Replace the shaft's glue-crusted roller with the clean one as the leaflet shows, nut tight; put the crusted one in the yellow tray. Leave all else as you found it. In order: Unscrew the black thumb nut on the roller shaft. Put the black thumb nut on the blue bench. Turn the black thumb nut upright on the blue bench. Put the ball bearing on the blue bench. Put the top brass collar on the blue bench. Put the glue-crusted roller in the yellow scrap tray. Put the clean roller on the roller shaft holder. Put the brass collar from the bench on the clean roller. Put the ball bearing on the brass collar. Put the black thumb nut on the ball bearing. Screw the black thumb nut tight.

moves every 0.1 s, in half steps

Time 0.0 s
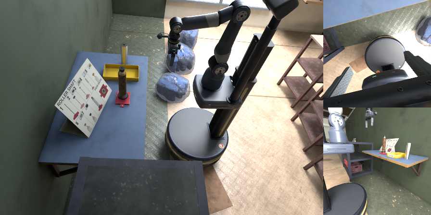C550 R533717528499600500492500600110e613633535

R500500500500500500496
R496500500500514500500
R488500497500536500490
R481500492500560498500
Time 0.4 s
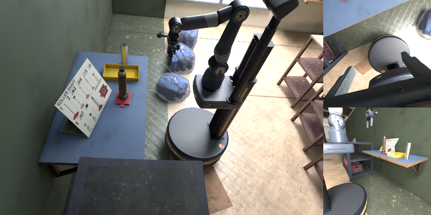C550 R531717528500600500511500599099e612633535

R473500489500584498493
R467502487500598500500
R467502487500602502493
R467502487500600500500
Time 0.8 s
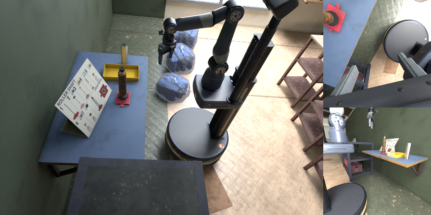C550 R524717524500600500575500566085e605634534

R467502487500602500492
R467500487500602500500
R469500489500600500493
R469502487502602500500
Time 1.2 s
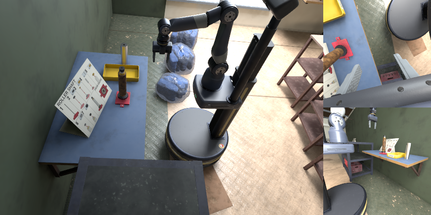C550 R517718522501600500600499504070e597635533

R469502487502600500494
R467500487500600502500
R467500489500602502496
R473500489500590500500
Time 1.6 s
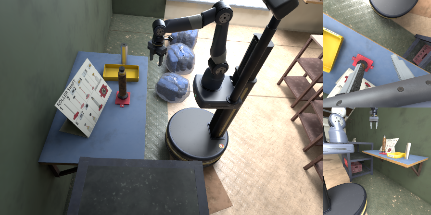C550 R509718518500600500569500428060e590636532

R479502492500568500500
R488500495500542500500
hold
R500498500
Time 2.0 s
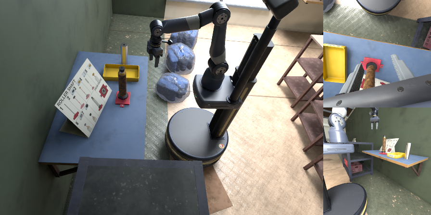C550 R507718517500600500548499412060e587637531

hold
hold
B504500500
B515499500
B529498500
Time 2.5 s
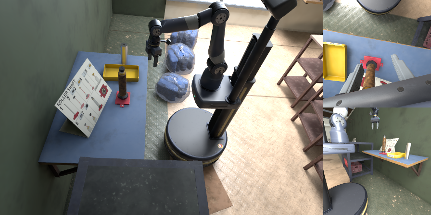C550 R503718517500600500548500412060e584637531

B541497499
R496502502 B550497499
B558496499
B560496500
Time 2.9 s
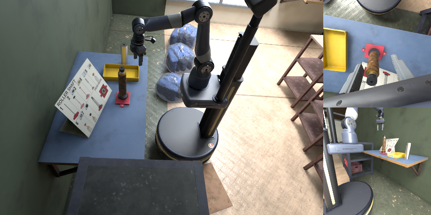C550 R479718517500600500548500412060e563637531

B557496500
B553497499
B543497499
B532498500
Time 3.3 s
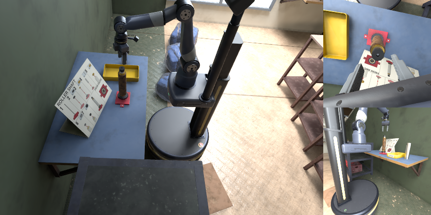C550 R458718517501600500548499412060e540637531

B518499500
hold
hold
hold
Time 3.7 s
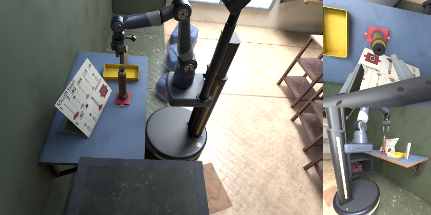C550 R456718517500600500548500412060e536637531

hold
R502512500500500500497
R508524499
R512540497500498500493
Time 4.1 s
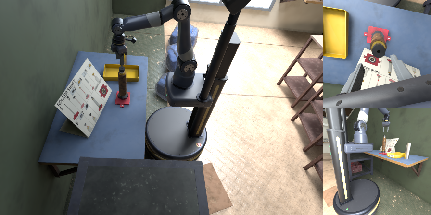C550 R456722517500600500548500412053e535637531

R512550497500498500492
R510550499
R508544499
R506534499
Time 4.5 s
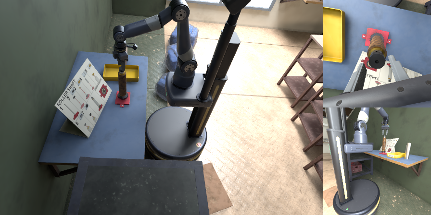C550 R458733516501600500549500413049e533638530

R504526500
R502514502
hold
hold
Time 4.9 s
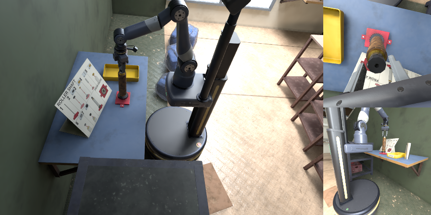C550 R458735516501600500549500413049e532638530

R502498502500498500460
R502498502500498500460
R502500500500500500460
R500500500500500500465
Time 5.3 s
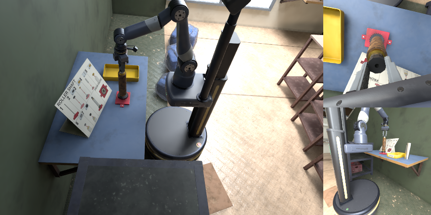C550 R458735516501600500549500413033e532638530

hold
hold
R500500500498462500500
R500500500498420500500
R500500500498398500500
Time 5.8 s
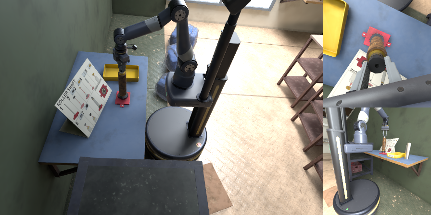C550 R458735516501600500572500430033e532638530

R500500500498392500500
R500500502498390500500
R500500502498390500500
R500500502498390500500
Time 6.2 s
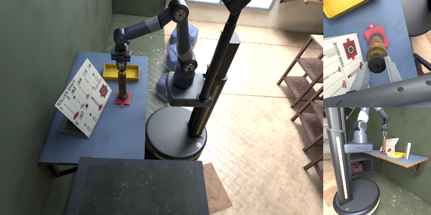C550 R459735516500600500600500505033e532638530

R500500502498390500500
R500500502500388500500
R498500502500390500500
R498500500498390500500
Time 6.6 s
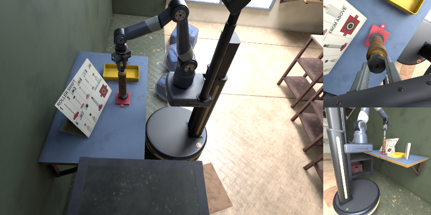C550 R459735516501600501563499578032e532638530

R498500500498390500500
R498500500498390500500
R498500500498390500500
R498500500498390500500
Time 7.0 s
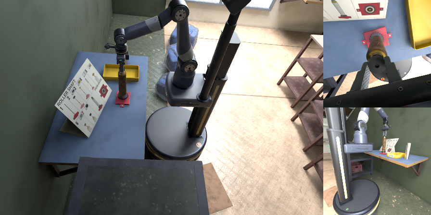C550 R459735517500600501484499599032e532638530

R498500500498390500500
R498500500498390500500
R498500500498390500500
R498500500498388500500
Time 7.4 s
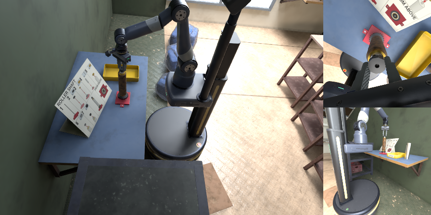C550 R459735517499600501416499554032e533638530

R498500500498392498500
R498500500498390498500
R498500498498390498500
R500500498498390498500
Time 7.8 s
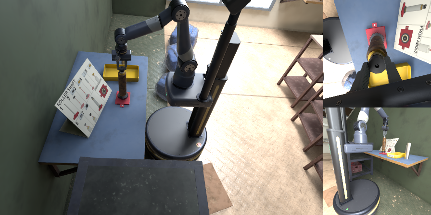C550 R458735517499600500404499474032e533638530

R500500498498392498500
R500500498498390498500
R500500500498392498500
R500500500498406500500
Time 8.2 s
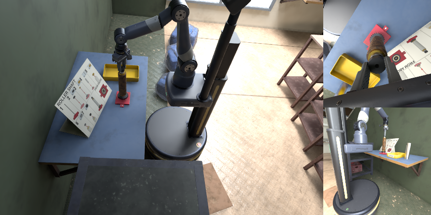C550 R458735517500600500454500411032e533638530

R500500500498432500510
R500500500500460500500
hold
R502498500
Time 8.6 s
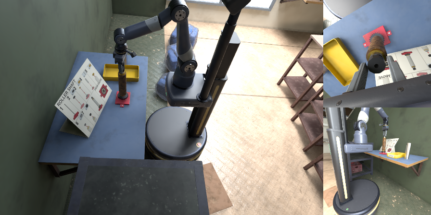C550 R458735516500600500486500401042e532638530

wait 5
R502498502
hold
hold
R502500502
hold
R502500502500506500500
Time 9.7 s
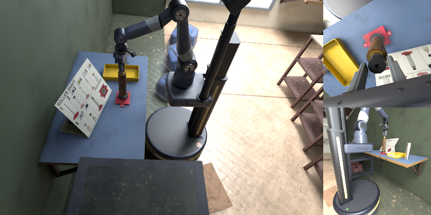C550 R458735516500600500485500401042e533638530

R502498502500540500500
R500498500500576500500
R500500500500596500500
R502500502500604500500
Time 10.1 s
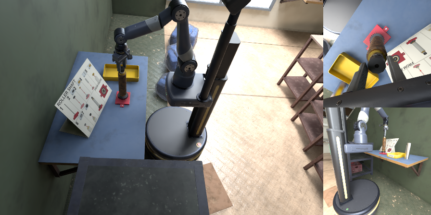C550 R458735516500600500440500420042e533638530

R502500502500608500500
R502498500500608500500
R500498500500612500500
R500498502500612500500
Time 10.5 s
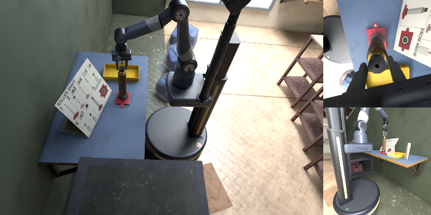C550 R458735516499600500400499490042e533638530

R502500502500610500500
R502500502500610498500
R502498500500610498500
R500498500502608500500
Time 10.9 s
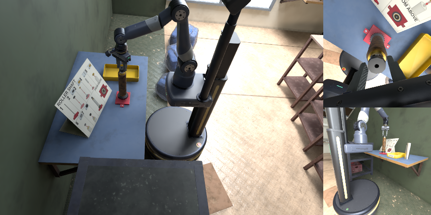C550 R458735517500600500426500567042e533638530

R500498502502610500500
R502500502500610500500
R502500502500610500500
R502498500500610500500
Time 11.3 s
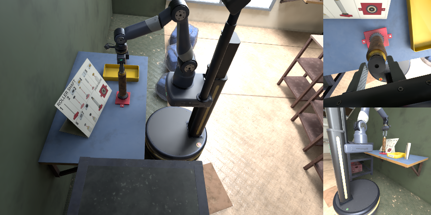C550 R459735517500600501500499600042e533638530

R500498500500610500500
R500498500500610500500
R502500502502612500500
R502500502502610500500
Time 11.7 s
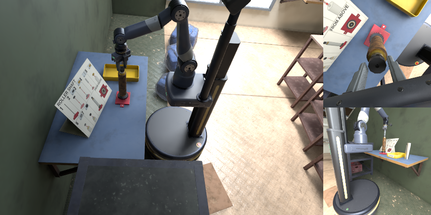C550 R458735517500600501574499567042e533638530

R502500500500610500500
R500498500500610500500
R500498502500610500500
R502498502502608500500
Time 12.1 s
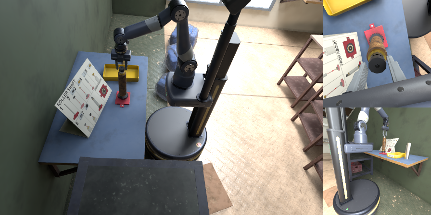C550 R458735517501600500599499490042e532638530

R502500500502610500500
R502500500500608500500
R500498502500592500500
R500498502500570500500
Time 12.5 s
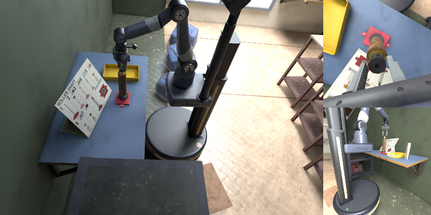C550 R458735517501600499564499423042e532638530

R502500500500538500500
hold
R500498500502502500500
R500498502500500500460
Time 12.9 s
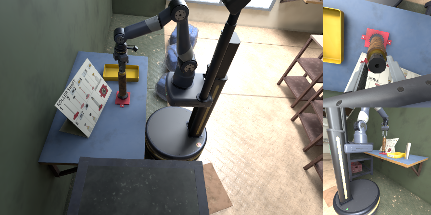C550 R458735516501600500549500413042e532638530

R502500502500500500460
R502500502500500502463
hold
R502500502500492500500
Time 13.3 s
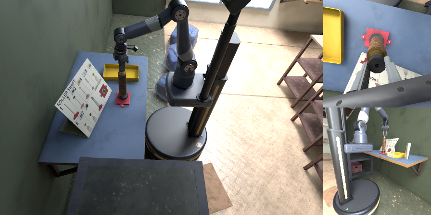C550 R458735516500600499549499413032e533638530

R502500502500460500500
R502498502500426500500
R502498502500402500500
R502498502500394500500
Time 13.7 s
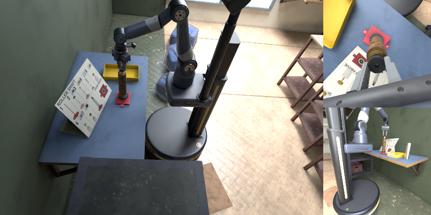C550 R458735516501600500585500447032e533638530

R502498502498392500500
R502498502498390500500
R502498502498390500500
R500498502498390500500
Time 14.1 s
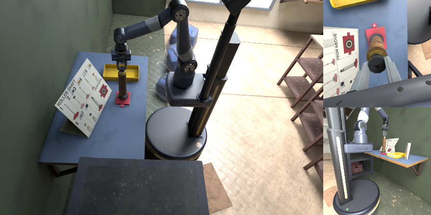C550 R459734516500600501596499527032e533638530

R500498502498390500500
R500498502498390500500
R500498502498390500500
R500498502498392500500
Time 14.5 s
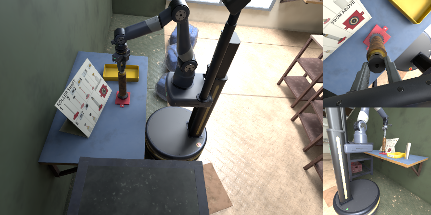C550 R459734516500600501545499589032e533638530

R500498502498390498500
R500498502498388498500
R500498502498390500500
R500498502498390500500
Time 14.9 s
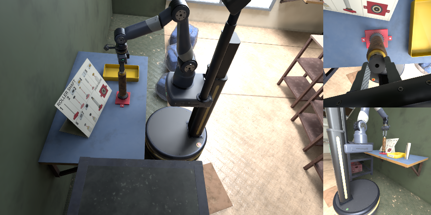C550 R459734517499600501465499594032e533638530

R500498502498388500500
R500498502498388500500
R500498502498392500500
R500498500498390498500
